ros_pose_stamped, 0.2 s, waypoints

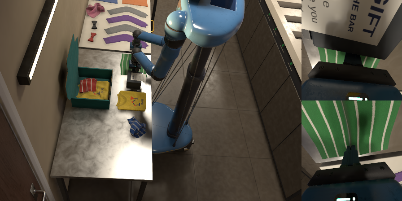R 384 -264 13, 1 0 -100, 97 24 0, 2. L 334 -64 14, 0 -1 -100, 97 24 0, 2. Base. Camera 53 1448 1653, 4 -62 -79, -96 -23 13
right_pose: {position: {x: 0.3839, y: -0.2637, z: 0.0133}, orientation: {x: 0.616, y: 0.788, z: 0.000, w: 0.003}}
right_gripper: {position: 0.0023}
left_pose: {position: {x: 0.3337, y: -0.0644, z: 0.0135}, orientation: {x: 0.615, y: 0.789, z: -0.001, w: 0.002}}
left_gripper: {position: 0.0023}
base: {forward: 0.0000, left: 0.0000, turn_left: 0.000}

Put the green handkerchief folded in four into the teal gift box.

right_pose: {position: {x: 0.3841, y: -0.2637, z: 0.0170}, orientation: {x: 0.616, y: 0.788, z: -0.003, w: 0.000}}
right_gripper: {position: 0.0000}
left_pose: {position: {x: 0.3338, y: -0.0645, z: 0.0173}, orientation: {x: 0.615, y: 0.789, z: -0.001, w: 0.002}}
left_gripper: {position: 0.0000}
